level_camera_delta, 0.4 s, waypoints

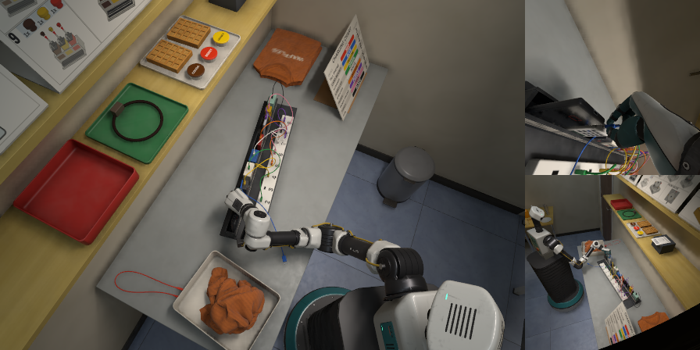R -68 1209 506, 13 81 57, -88 -18 45, 0, tips 12 40 123, 18 55 125, 6 45 63, -10 43 56, -22 42 51. Base. Camera 1352, 2 89 45, 100 -2 0

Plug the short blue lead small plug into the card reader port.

R502512500502505506500t505513496i501485494r500500500l500500500 B500500500
